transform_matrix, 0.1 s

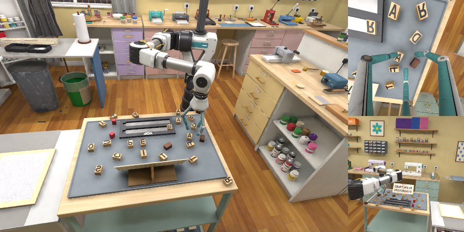R 607 12 64, -2 0 -100, 5 100 0, 55, tips 0 -33 200, 30 17 200, -29 17 199. Base. Camera 1327 -64 721, -78 -4 -63, -10 99 6
matrix: -0.998 0.052 -0.019 0.607 0.052 0.999 0.001 0.012 0.019 0.000 -1.000 0.064; gripper: 0.055; thumb: 0.000 -0.033 0.200; index: 0.030 0.017 0.200; middle: -0.029 0.017 0.199
base: 0.000 0.000 0.000

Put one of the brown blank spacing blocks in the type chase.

matrix: -0.992 0.130 -0.004 0.616 0.130 0.992 -0.004 0.047 0.003 -0.004 -1.000 0.052; thumb: 0.000 -0.033 0.199; index: 0.029 0.017 0.200
